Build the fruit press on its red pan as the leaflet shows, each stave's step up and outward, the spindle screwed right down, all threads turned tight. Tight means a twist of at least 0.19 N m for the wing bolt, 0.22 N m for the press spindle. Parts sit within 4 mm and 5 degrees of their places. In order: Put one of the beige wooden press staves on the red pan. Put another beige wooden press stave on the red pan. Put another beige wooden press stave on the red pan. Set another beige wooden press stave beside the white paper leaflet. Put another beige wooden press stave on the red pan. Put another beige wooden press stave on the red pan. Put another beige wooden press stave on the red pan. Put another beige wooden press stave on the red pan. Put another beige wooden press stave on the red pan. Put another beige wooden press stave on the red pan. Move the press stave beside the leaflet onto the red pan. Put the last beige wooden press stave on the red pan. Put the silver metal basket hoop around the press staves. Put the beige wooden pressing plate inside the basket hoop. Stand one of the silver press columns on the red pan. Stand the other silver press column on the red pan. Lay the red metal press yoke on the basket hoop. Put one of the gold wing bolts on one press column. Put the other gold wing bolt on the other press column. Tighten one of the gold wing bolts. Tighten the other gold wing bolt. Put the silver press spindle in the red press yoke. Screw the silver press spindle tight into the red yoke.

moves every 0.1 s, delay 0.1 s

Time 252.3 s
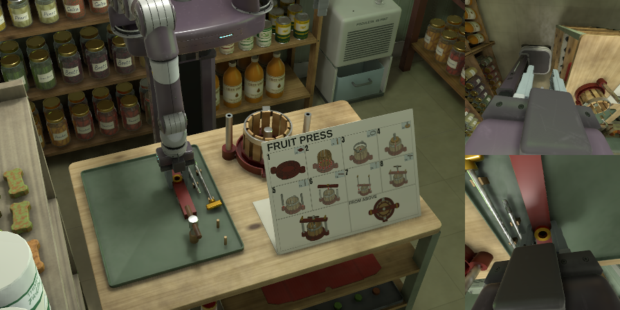C544 R457822553500600500406500467034e449697575 L568762688500600500519500402035e527649680

R499491501500500500490
R500482501500499500500
R507469504499496500500
R514459509500492500500
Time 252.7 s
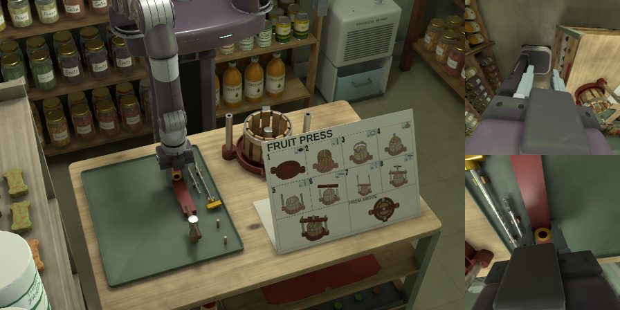C544 R457819553500600500406500466034e449695576 L567762687500600500519500402035e527649680

R524454513500487500500
R531454516500483500500
R535456518500480500500
R538459520500479499500
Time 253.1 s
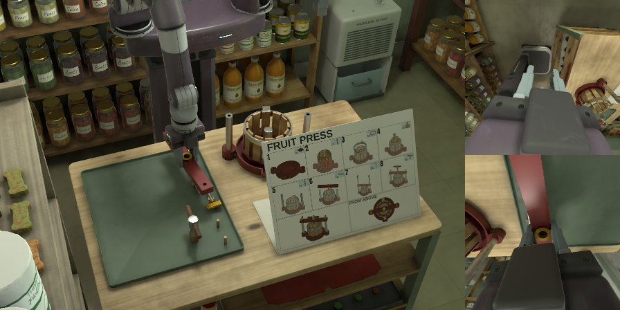C544 R466801558499600500413499450034e453680585 L567762688500600500519500402035e527649680

R540462521500478499500
R542464522500477500500
R543467523500475500500
R545471523500474499500
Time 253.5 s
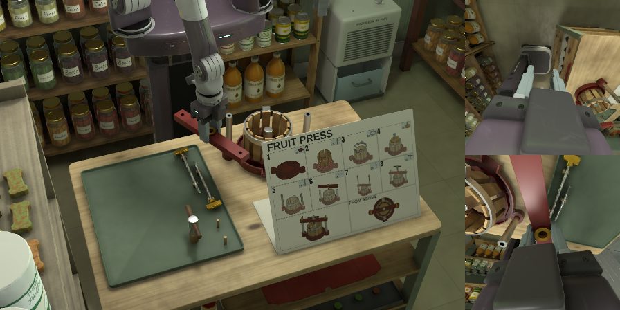C544 R483786567499600500434499425034e460670598 L568762688500600500519500402035e527649680

R547475524501473499500
R549480525500473499500
R550487526500473499500
R548493525500473499500
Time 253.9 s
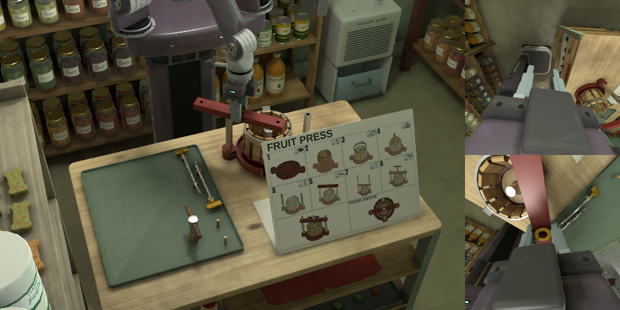C544 R503776576499600500468499405034e467667608 L568762688500600500519500402035e527649680

R540501521500478499500
R529506515500484499500
R515509508500491499500
R505509503500496499500
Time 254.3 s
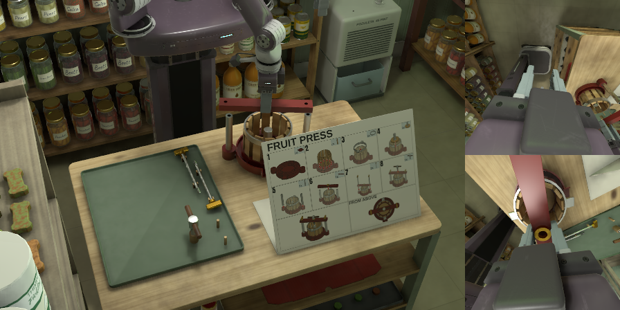C544 R521777585499600500500500400034e477672612 L568762688500600500519500402035e527649680

R500505501
hold
hold
hold
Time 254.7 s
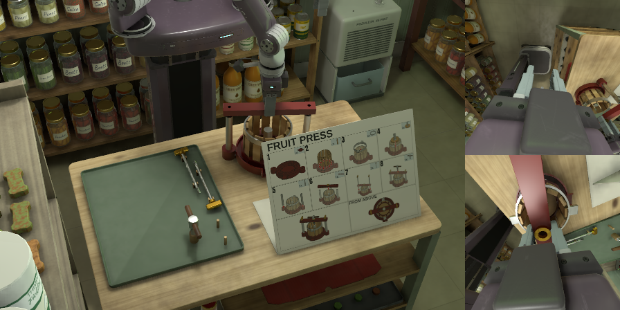C544 R522780585499600500503500400034e478675612 L568762687500600500519500402035e527649680

hold
R499497501
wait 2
R497500500
R497503499500501499500
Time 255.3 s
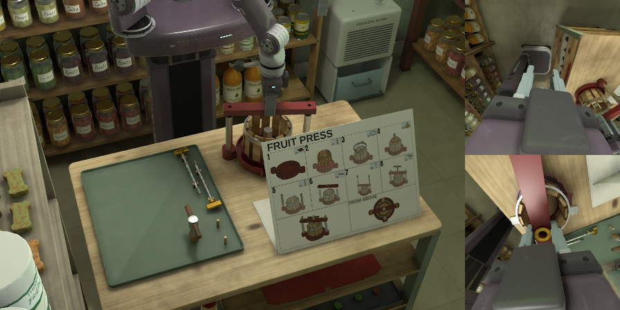C544 R522780585500600500503500400034e478675612 L568762688500600500519500402035e527649680

R497505499
R498504500
R498501501
R499500501500500500511
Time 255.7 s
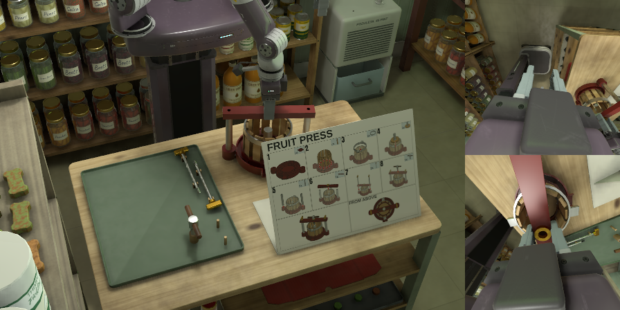C544 R522783585500600500502500400034e479676611 L568762688500600500519500402035e527649680

hold
R498500501
hold
hold
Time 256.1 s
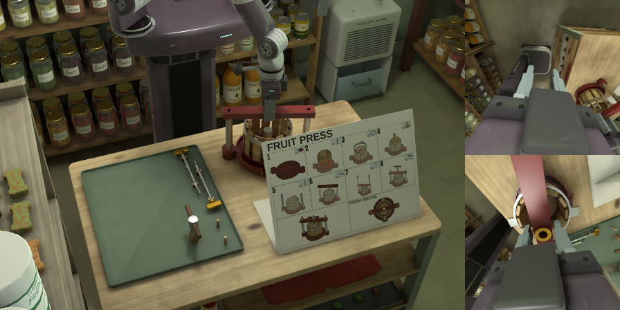C544 R522783585500600500502500400045e479676611 L568762688500600500519500402035e527649680

R499495500
R499489501
R498482501
R498478501
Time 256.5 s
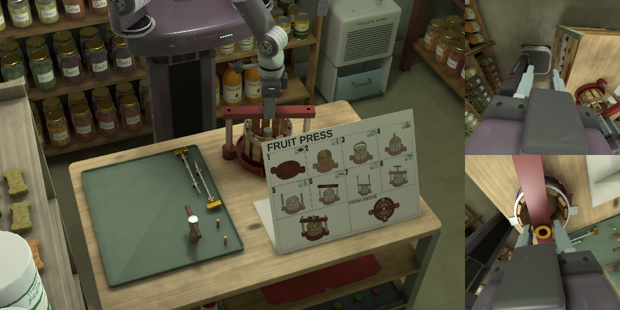C544 R522781585500600500502500400045e478675612 L568762688500600500519500402035e527649680

R498481500
R499487500
R499493500
hold
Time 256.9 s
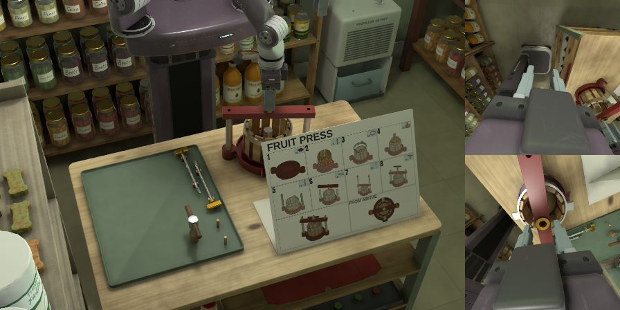C544 R522774585500600500502500400045e476671613 L568762688500600500519500402035e527649680

hold
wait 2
R499497501 L498497500
R499491501e500492501 L499491500e498494499
R498482500e500483500 L499482501e498485500
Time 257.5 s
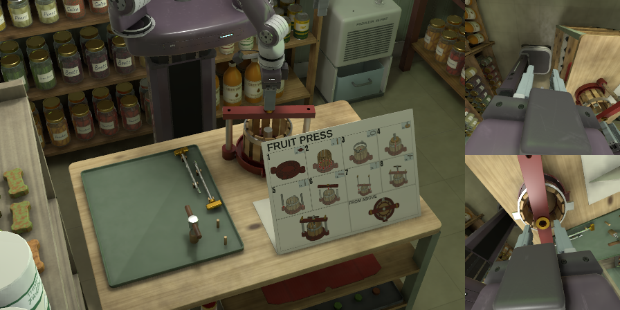C544 R522773585500600500502500400045e476671613 L568762688500600500519500402035e526649680

R498475500e500477500 L498475501e499478500
R499473501e499476501 L498472501e497476499
R499474501e499477501 L499474500e498477499
R499478500e500479500 L499478500e501479500
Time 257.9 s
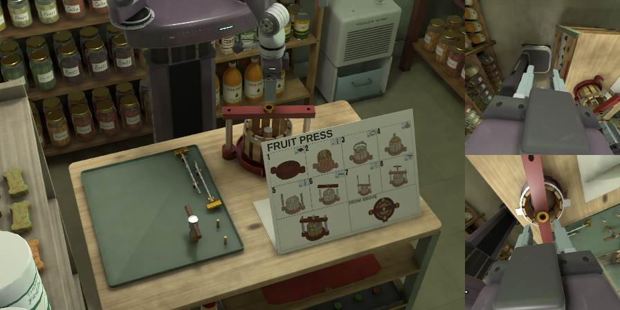C544 R522764585500600500502500400045e475662614 L568752688500600500519500402035e525641680

R498481500e501481500 L499481500e503480501
R499486500e502483499 L499486500e506482501
R499493501 L498493500e505490501
hold
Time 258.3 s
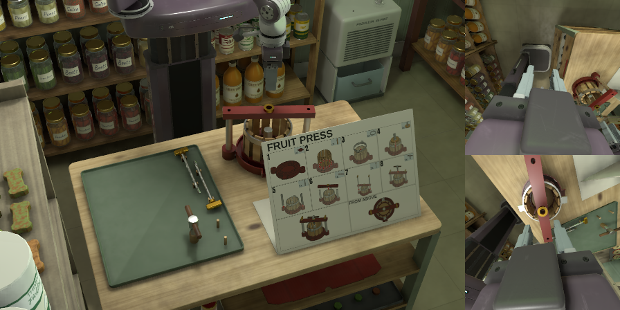C544 R522756585500600500502500400045e475654613 L568744688500600500519500402035e526632680

hold
R498498500
hold
R497499500500501500500
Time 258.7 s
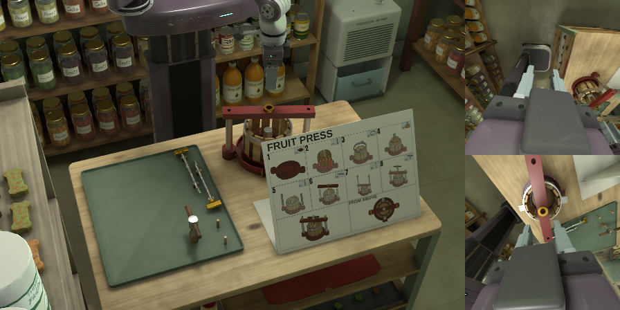C544 R522756585500600500502500400045e476653613 L568744688500600500519500402035e526631680

R490500498500506500500 L499499501
R480502495500512500500
R466506490500520500500
R453511487500528500500
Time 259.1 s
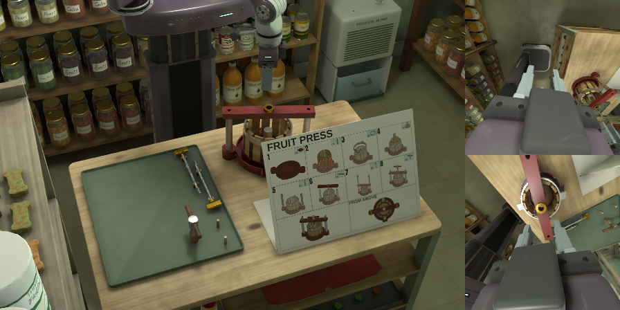C544 R518756584500600500494500400045e474652613 L568744688500600500519500402035e526631680

R444518485500534500500
R440524483500537500500
R440529483500537500500
R442532484500536501471
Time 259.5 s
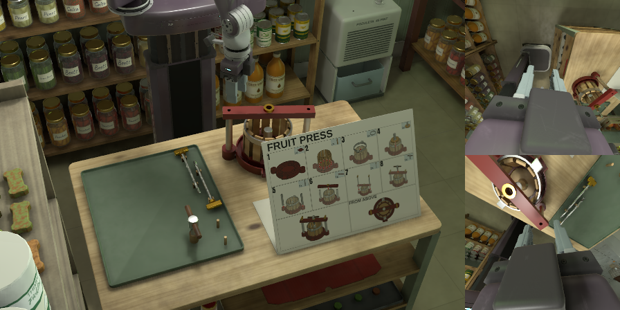C544 R496764578501600500449501414045e465649606 L567744688500600500519500402035e526631680

R444535484499535501500
R448538485499532500500
R457539488500526500500
R468539491500519501500
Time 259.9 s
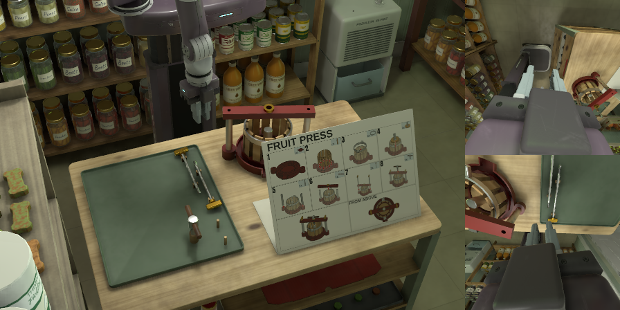C544 R473779571501600500413501450016e457656593 L568744688500600500519500402035e526631680

R482541495499511501500
R493543498499504500500
R498544500
R500541500499500500500
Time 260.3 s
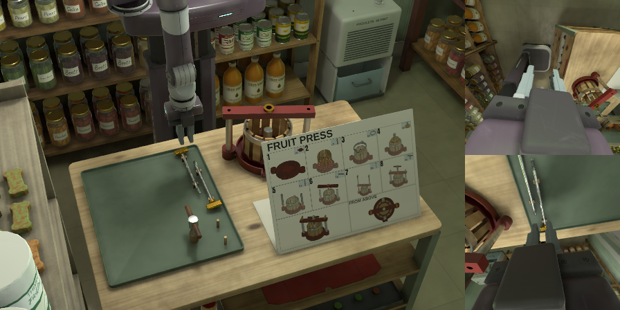C544 R464797569500600501405501468016e456670582 L567744688500600500519500402035e526631680

R500532500
R500521500
R500510501
R500503501
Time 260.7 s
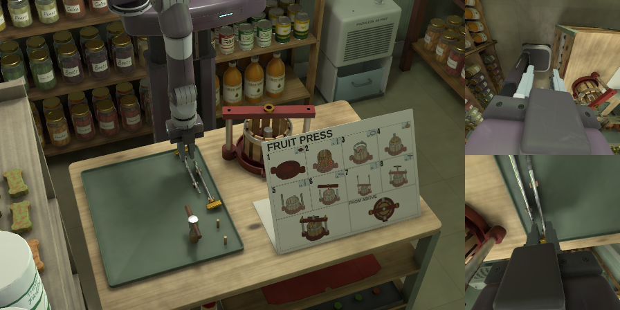C544 R464811569500600500405500468016e458684578 L568744688500600500519500402035e526631680

R499500501
hold
hold
R499500501
R499505501
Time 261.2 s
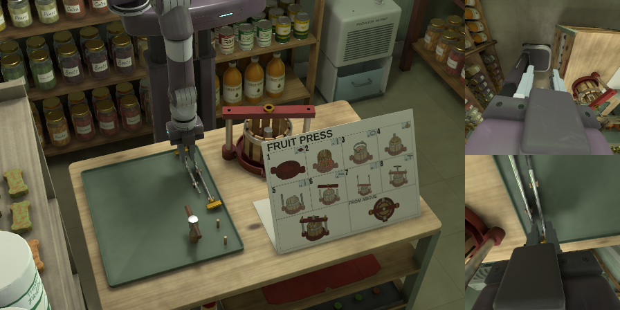C544 R464812569500600500405500468016e458685578 L568744688500600500519500402035e526631680

R499511501500499500500
R500514500
R500514500
R499512500500500500500
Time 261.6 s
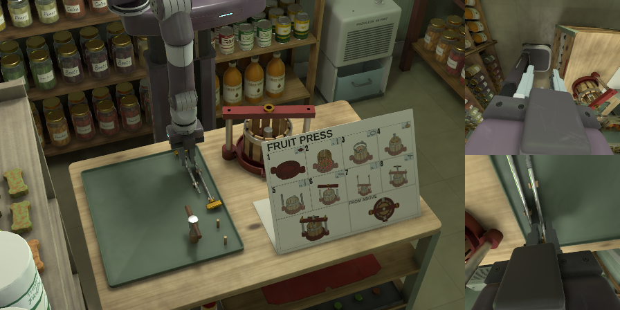C544 R464816569500600500406500467016e459689578 L568744688500600500519500402035e526631680

R499510501
hold
R499501501500500500484
hold
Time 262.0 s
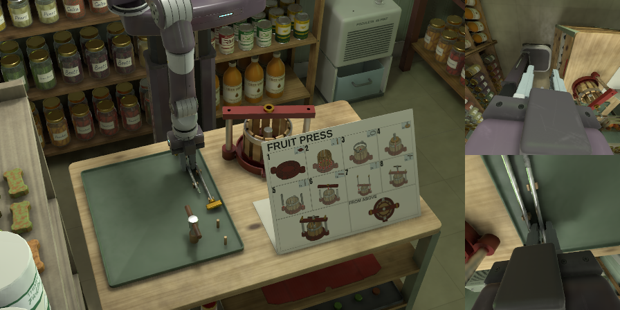C544 R464820569500600500406500467016e459693577 L568744688500600500519500402035e526631680

hold
hold
L498499499500500500492
R499494500 L495500493500497501500
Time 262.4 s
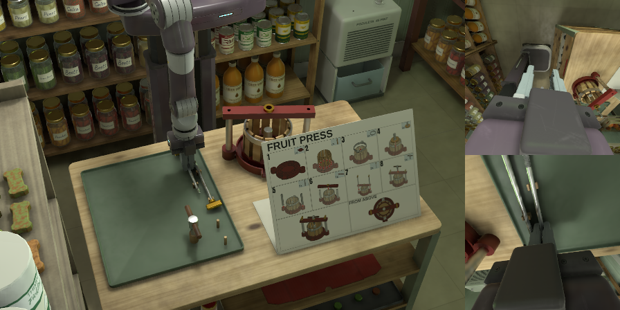C544 R464820569500600500406500467007e459693577 L568744688500600500519500402035e526631680

R499488500 L490501484499494503500
R499479501 L483502470498489506500
R500471501 L476503457497484509500
R500466501 L471503447497480511500
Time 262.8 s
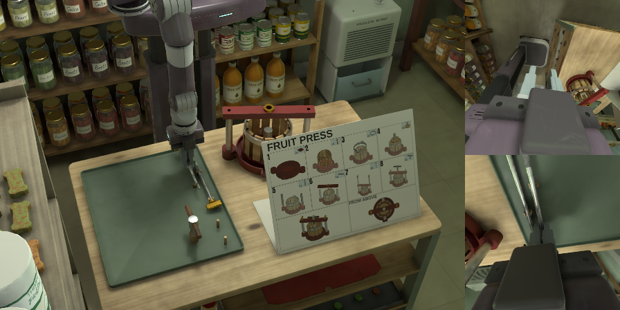C544 R464814569500600500406500467007e459688578 L563745678494600499531500405027e526631678

R500465501501502500500 L468504442498478513500
R502468501502506498500 L470503446498479512500
R506472502503510495500 L474503452498482511500
R510472503504515492500 L474502453498482511500
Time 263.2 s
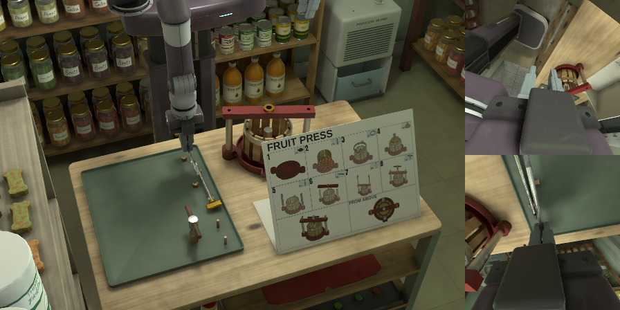C544 R465800569502600501404502473007e457675581 L550746655479598493557507418027e528632672

R517469504506525488500 L471503447499480513500
R523466504510534485500 L468503440501478515500
R526466503514537484500 L467503437502478516500
R526469503516537484500 L467503437502478516500
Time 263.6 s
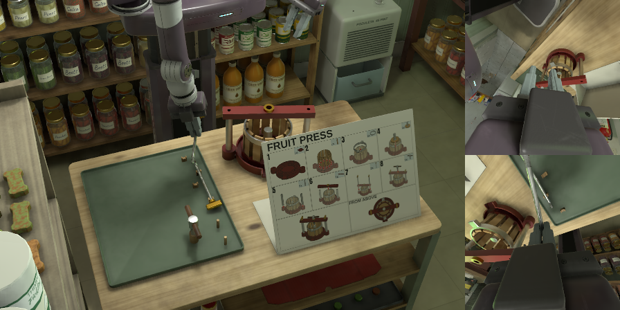C544 R473787570521597507403520513007e451665586 L538748632464592488576522438027e532634662

R527472503519537484500 L467503437503478516500
R526475504521536485500 L468502437504479517500
R525478504524535486500 L468502437505480517500
R524483504525532487500 L468502439506480517500
